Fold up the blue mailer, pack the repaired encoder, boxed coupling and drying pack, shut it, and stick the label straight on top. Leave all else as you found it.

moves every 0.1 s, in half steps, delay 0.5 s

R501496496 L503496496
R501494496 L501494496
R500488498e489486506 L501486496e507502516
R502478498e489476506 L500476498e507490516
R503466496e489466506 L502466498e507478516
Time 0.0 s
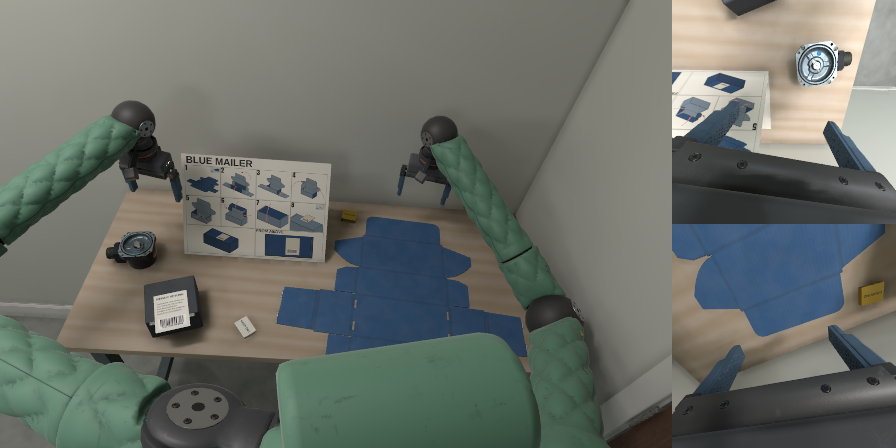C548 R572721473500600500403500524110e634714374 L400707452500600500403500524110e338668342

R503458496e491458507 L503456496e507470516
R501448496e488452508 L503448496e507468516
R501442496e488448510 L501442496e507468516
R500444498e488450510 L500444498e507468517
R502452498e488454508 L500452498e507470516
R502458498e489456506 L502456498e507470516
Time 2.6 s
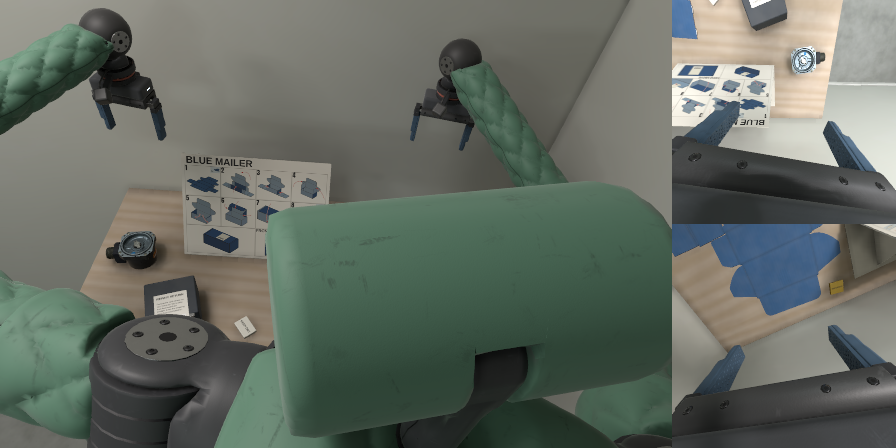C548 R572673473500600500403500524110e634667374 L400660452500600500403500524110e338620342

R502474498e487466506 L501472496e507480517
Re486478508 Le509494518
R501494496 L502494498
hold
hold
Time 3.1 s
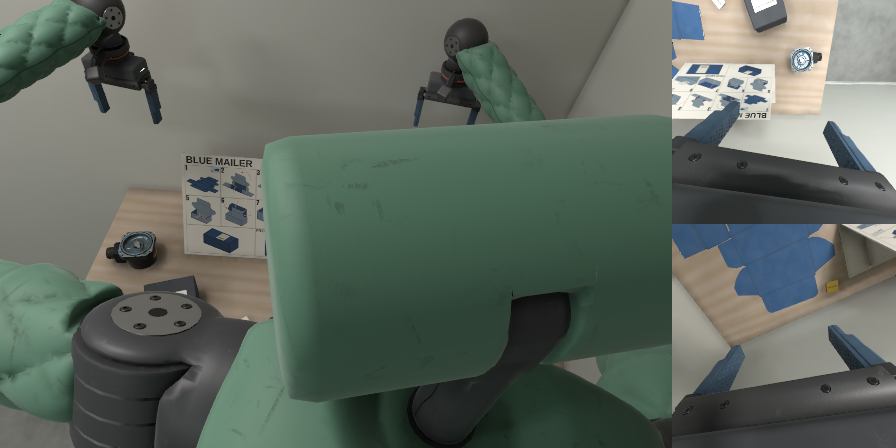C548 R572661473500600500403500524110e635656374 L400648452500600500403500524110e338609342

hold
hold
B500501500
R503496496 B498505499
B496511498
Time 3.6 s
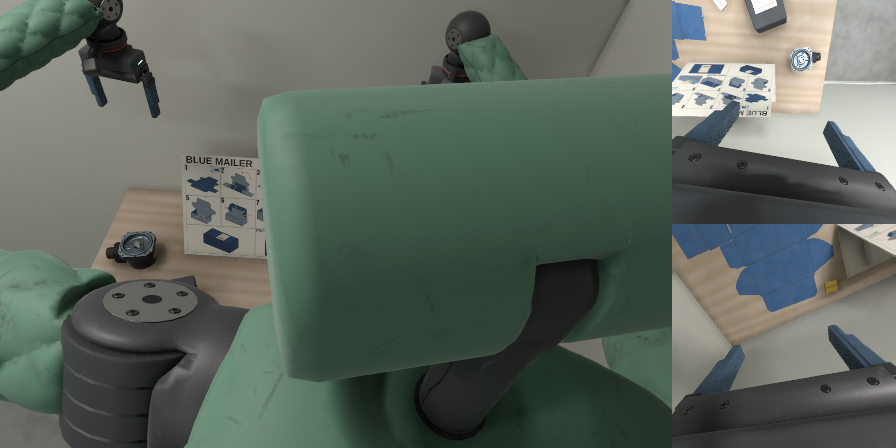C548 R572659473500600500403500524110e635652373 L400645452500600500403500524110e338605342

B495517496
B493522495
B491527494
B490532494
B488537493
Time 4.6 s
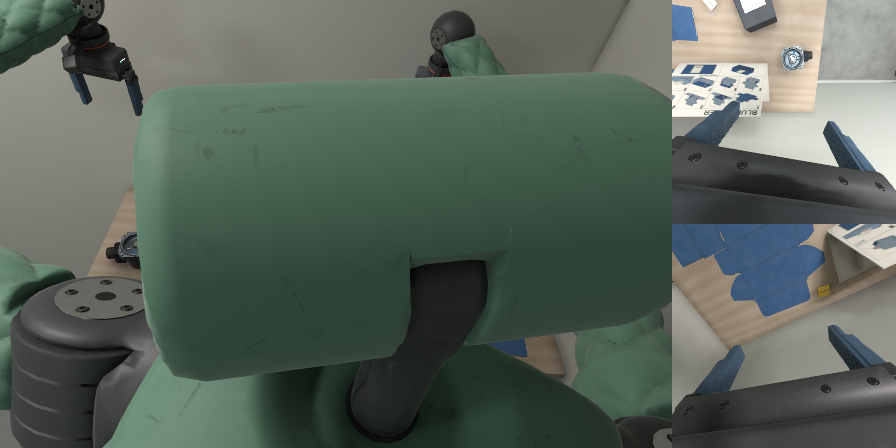C548 R563658472500600500403500526110e623652371 L390645453500600500403500526110e326605344

B485549490
B485548490
B484548490
B485546491
B486544491
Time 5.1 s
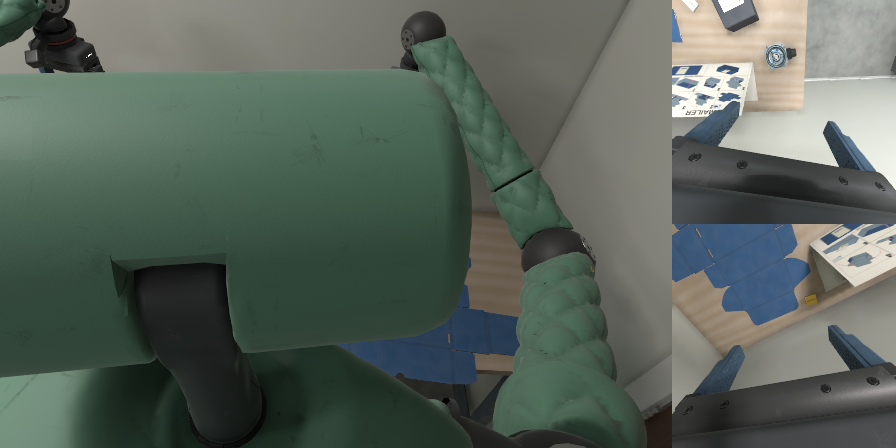C548 R547658468500600500404500529110e604652366 L374645456500600500404500529110e306605349

B487540492
B488537492
B490533493
B491528494
B492524496
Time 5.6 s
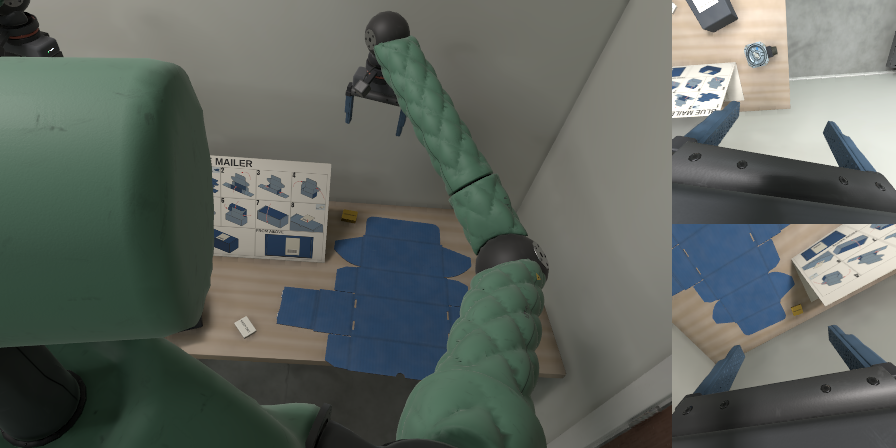C548 R529658466500600500405500532110e582652361 L355645459500600500405500532110e284605355

B494518497
B496512497
B498506498
hold
hold
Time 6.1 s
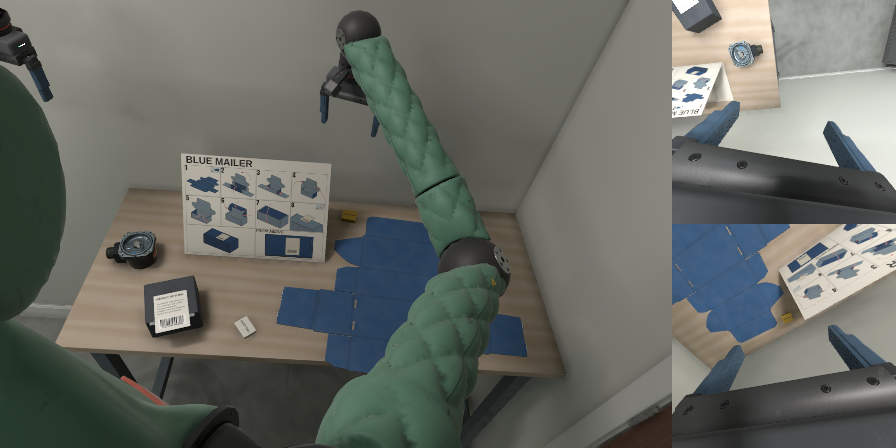C548 R516658464500600500406500535110e566652358 L342645462500600500406500535110e268605360

hold
hold
hold
R498496496 L498498496 E497500
E480502
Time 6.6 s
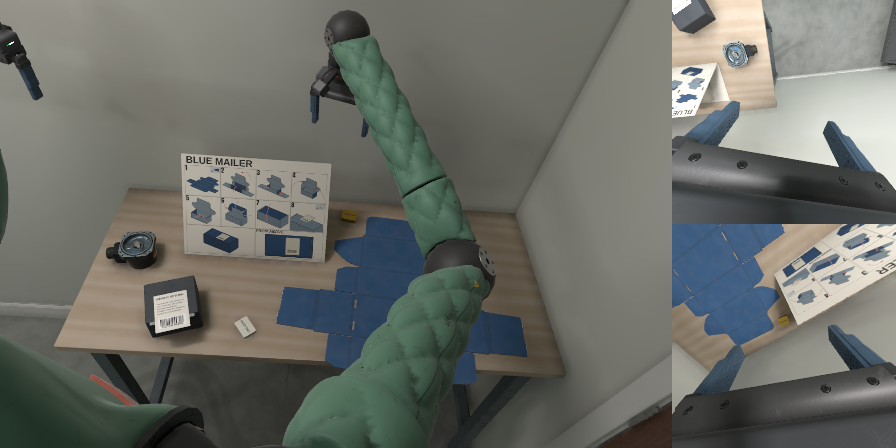C548 R511658464500600500407500535110e561652357 L337645463500600500407500536110e262605362

E450505
L504494496 E415508
E387511
E375512
E381511
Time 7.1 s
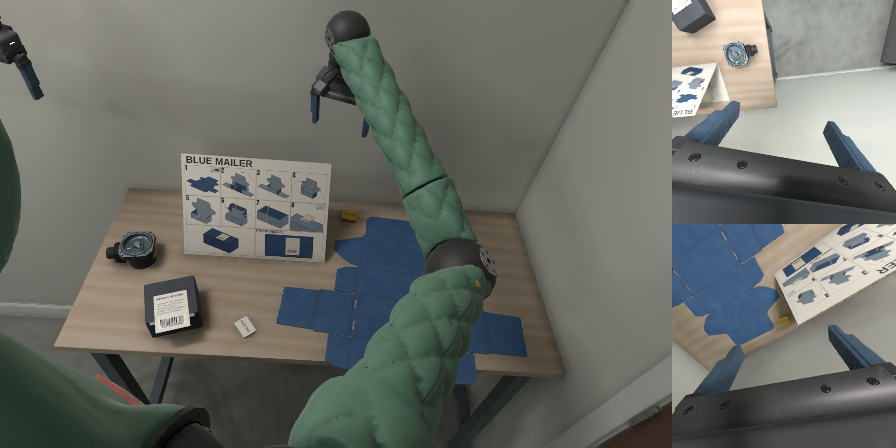C548 R511658464500600500407500535110e561652357 L337645463500600500407500536110e262605361

E406509
E442505
hold
hold
hold
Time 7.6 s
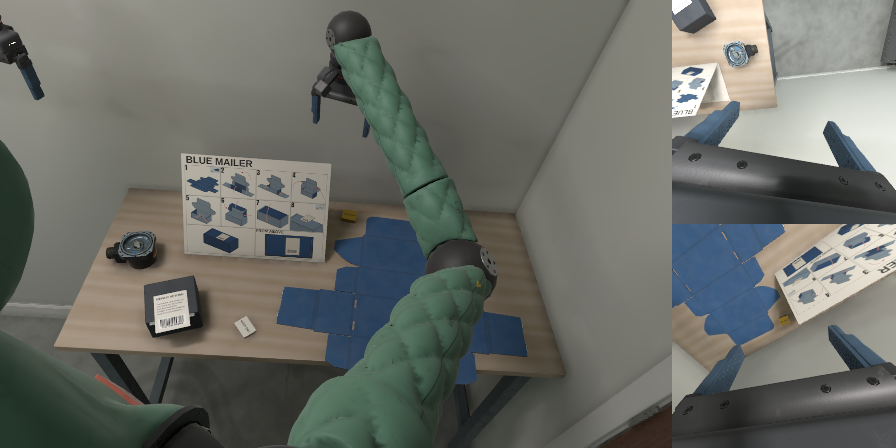C548 R512659464500600500407500536110e561652357 L338645463500600500407500536110e262605361

hold
hold
hold
R512502490500500500460e508486501 L524504491500500500460
R526510484500498500460e532472492 L548516486500498500460
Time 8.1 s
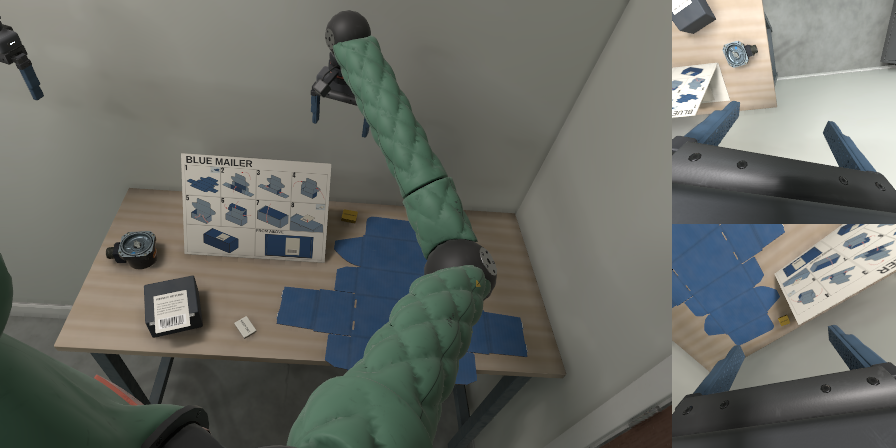C548 R511658464500600500407500536110e561652357 L338645463500600500407500536110e262605361

R543518477500496500460e553464480 L580528481500496500460
R555526473500496500460e561458473 L599534475500494500460
R566532467501496502460e574446465 L618542470500496500460
R572534464501494502460e578438459 L618542470500496500460
R575538459500494500464e568452457 L619544469500494500474
R575538459500494500500e550482456 L618544470502494499500
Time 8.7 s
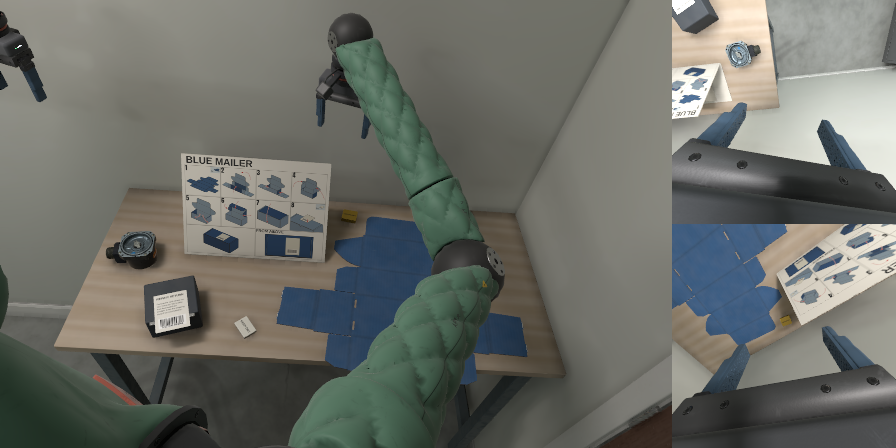C548 R513659463501600500407501536095e565650355 L341646463500600500407500536094e264606363

R575538459498494501500e537506457 L620546469502494499500
R573540460498494501500e530516457 L618544470500496500500
R578540459500494500500 L622546469500496500500
R576538460501494502500 L619544472500494500500
R576540460500494500500 L621546470500494500500
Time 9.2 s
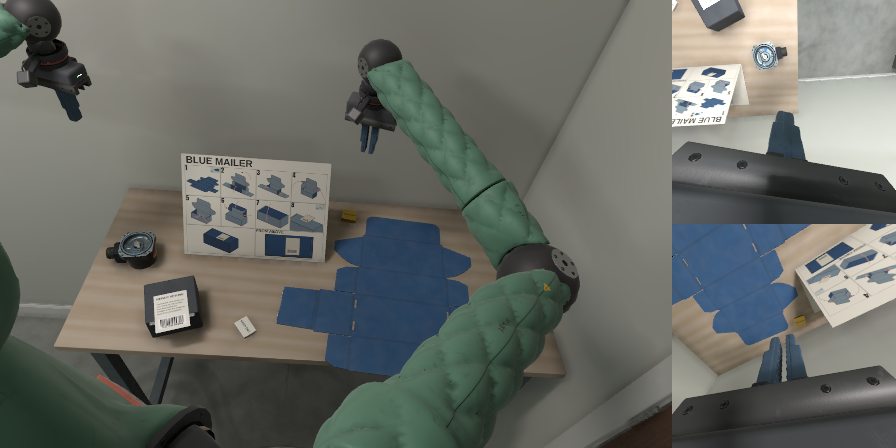C548 R530669456501600500405501531000e586638344 L370658456500600499405500531000e273617376

R575538462500494500500 L621544470500494500500
R575538459500494500500 L619546469
R575540459e521508459 L618544470502496499500e600554549
R573538460500496500500e521504462 L619544469502494499500e606552547
R575538462500494500500 L619542472502494499500e611552543
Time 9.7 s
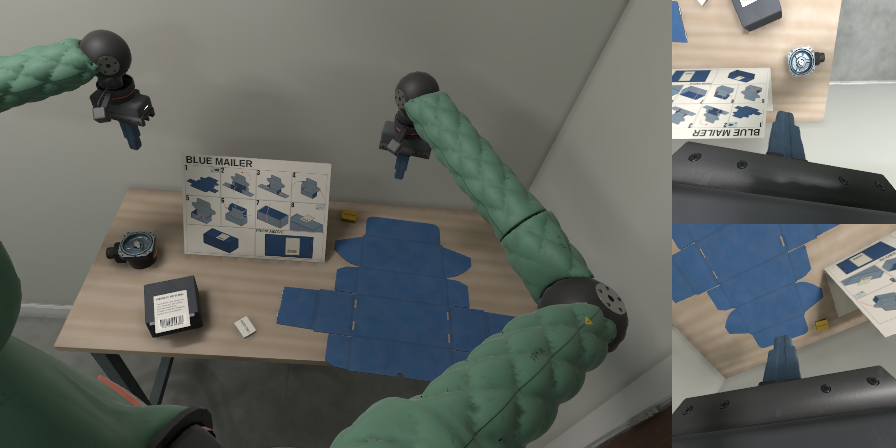C548 R547678447500600500403500526000e598640329 L398669451500600500404500527000e290631391

R576540460500492500500 L621546470500494500500e617556538
R576540460500494500500 L619544472500494500500e618550533
R575538462500494500500 L618546470500494500500
R576540460502494499500e506522466 L618546470
R572538461502494499500e504524471 L616546471502496499500
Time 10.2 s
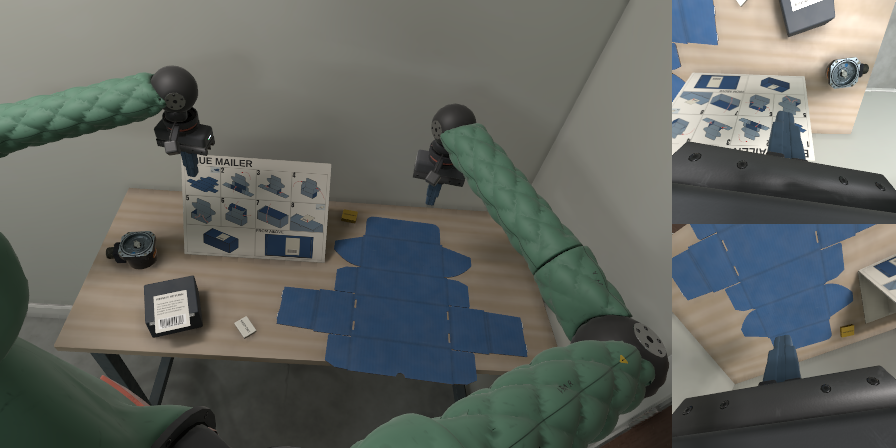C548 R567689438500600500402500522000e606642315 L428681444500600500403500522000e313645403

R569540461500496500500 L616544471502494499500
R567544465500496500500 L619546469502494499500
R561550468500494500500 L615544473502494499500e621532502
R550556472 L611548474e615526498
R541560477 L605554476500496497500
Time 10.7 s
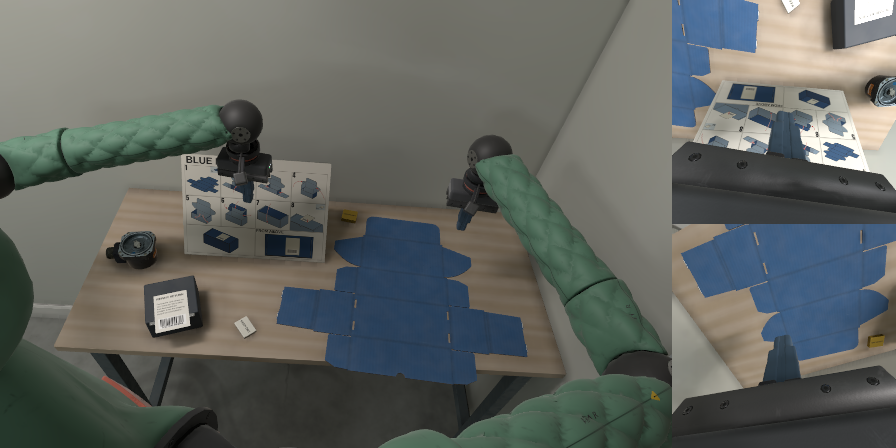C548 R587700429500600500401500516000e612644302 L460694438499600500401499517000e340657411

R526564484502498499500 L589568479500496497500
R514558491 L566578482500496500500
R503552495 L538580489
R500542497 L521576493
R497532497 L504562499e520520486
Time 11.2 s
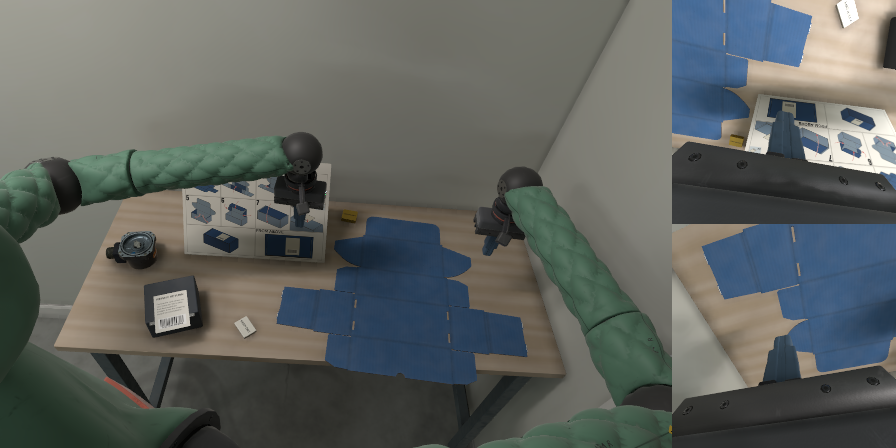C548 R606714420500600500401500511000e614646293 L493707430499600500401499512000e368666412

R497524497 L500546497e515512490
R499512498 L496524498
hold
hold
hold
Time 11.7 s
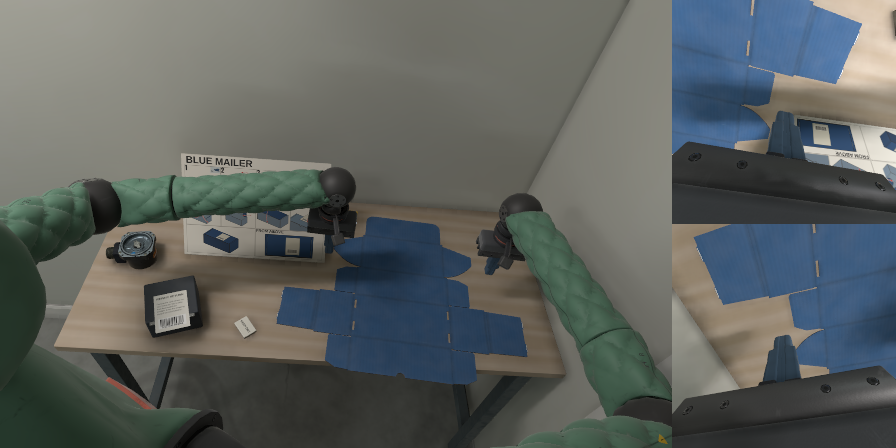C548 R611730417500600500400500510000e612652291 L509727427499600500400499510000e384675407

hold
hold
R494492499 L494494499
R492490499
hold
hold
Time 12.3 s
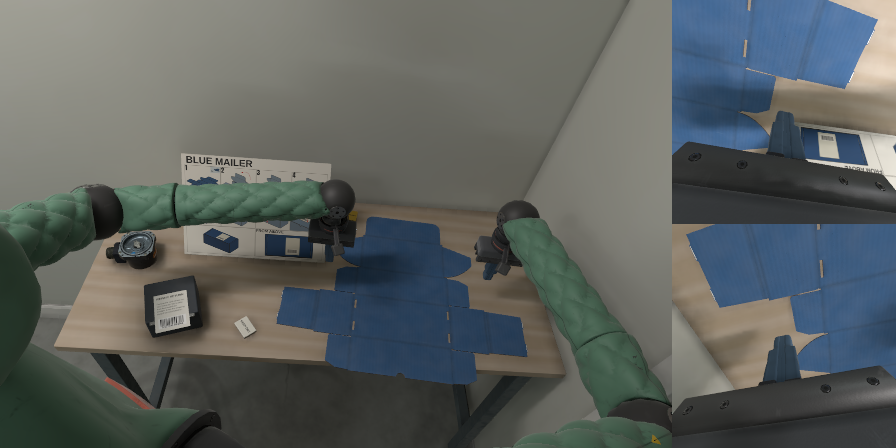C548 R611734417500600501400500510000e612653291 L510734427499600500401499510000e384677406

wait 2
Re480532517
Re471550516 L496496498
Re465560514
Re464556516
Re464554516
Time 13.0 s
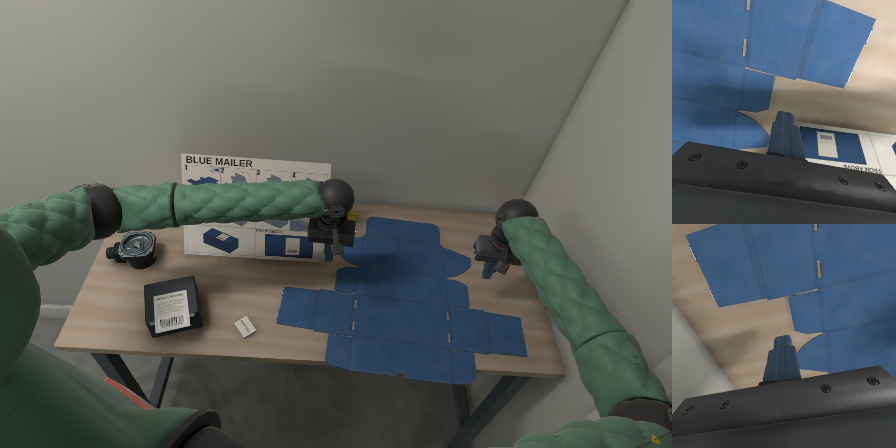C548 R610733417500600501400500510000e612653291 L509733427499600500400499510000e384677406

Re466550518
hold
hold
hold
R500518497 L503520500
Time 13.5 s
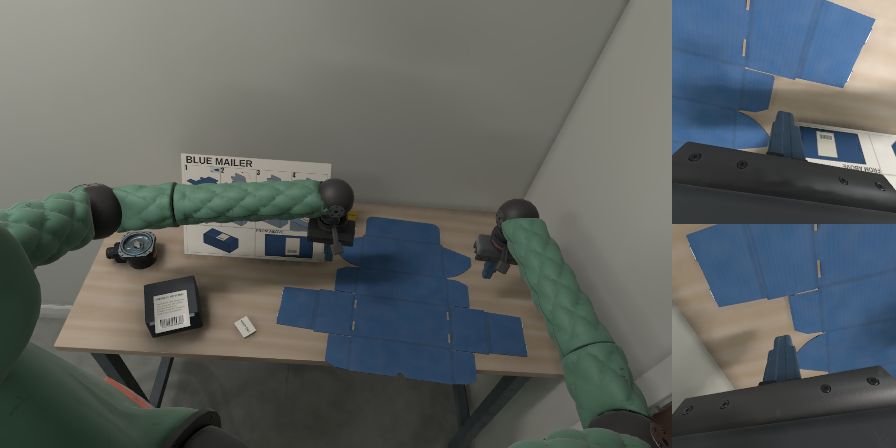C548 R610733417500600500400500510000e607663290 L509733427499600500400499510000e384677406

R499544496499500498500 L507544502500500497500
R498572494499502498500 L511570504500502497500
R497580497 L509578505
R497578497 L506578501e532522482
R497566497500500500500 L502568499e526518484
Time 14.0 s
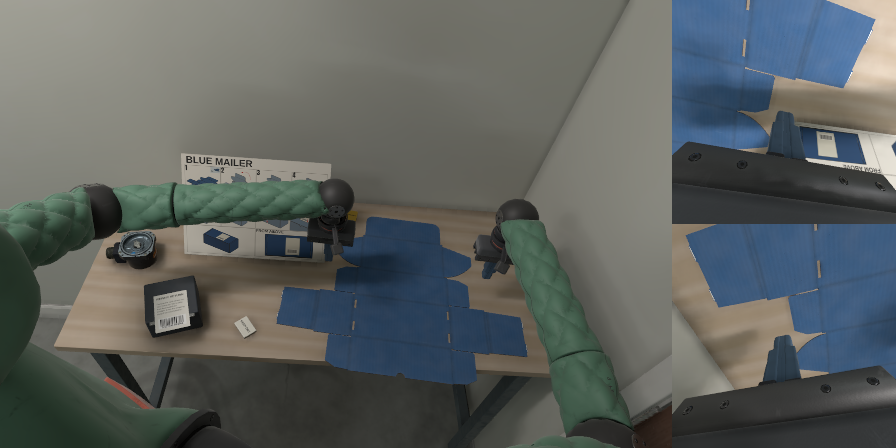C548 R610733417500600500400500510000e604668290 L509733427499600500400499510000e384677406

R497548497 L498548501
R496532498 L497532500
R496514498 L497514497
hold
hold
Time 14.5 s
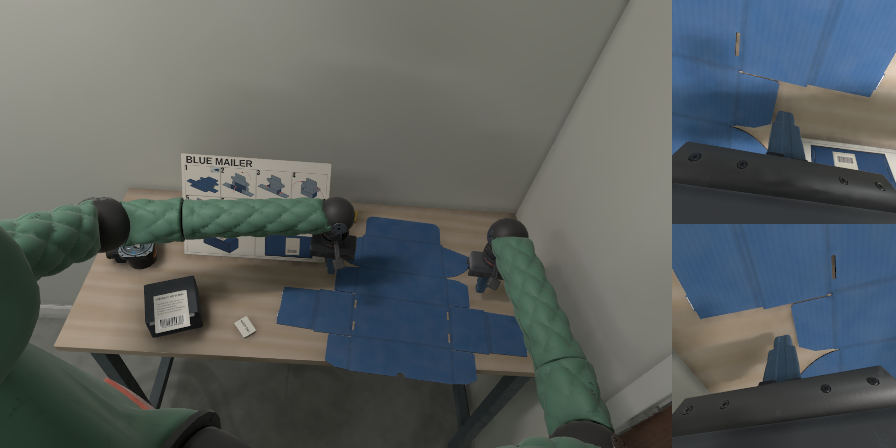C548 R610748417500600500401500511000e600674291 L512749428500600500401500511000e388682402

R490500500 L505502496
R483498501 L512498495
R482498500 L515498496
R489496499
R492494499 L503494497
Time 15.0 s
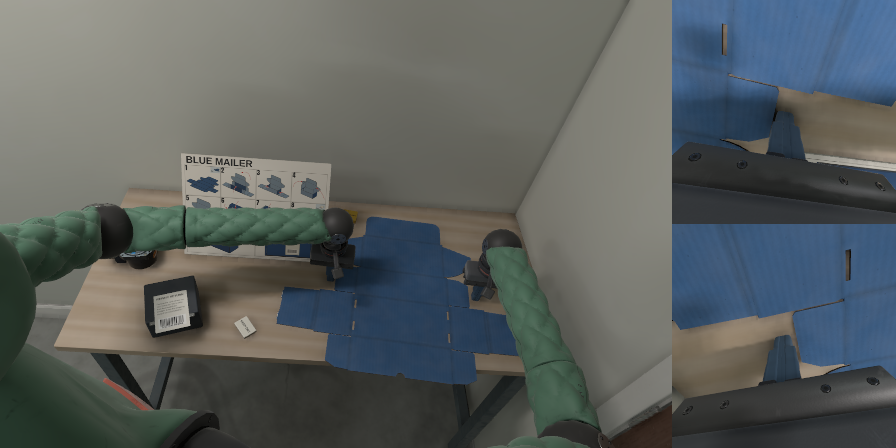C548 R610758417500600500401500511000e597677292 L512758428501600501401501511000e389684400

R492490499 L503490497
R492482499 L503482497
R490472500 L505474496
R486466501 L506466495
R483464501 L509464495
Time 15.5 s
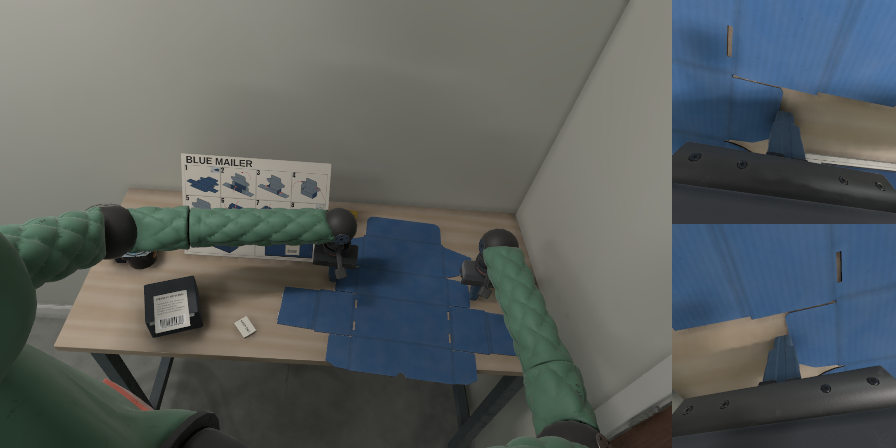C548 R608758417501600500401501511000e597677292 L514758428500600500401500511000e391684400

R478466502 L515464496
R480470501 L515470496
R494488499 L500488497
R513512497 L483512501e498500501
R516532497 L477532503
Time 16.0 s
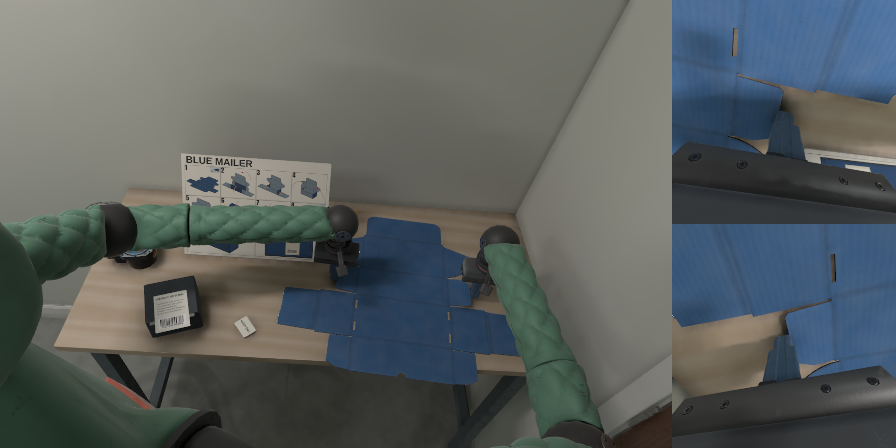C548 R608755417501600500401501511000e598676291 L514755428500600500401500511000e391684401

R510538497 L484538503
R503526497 L490528498
R500508497 L496508498
hold
hold
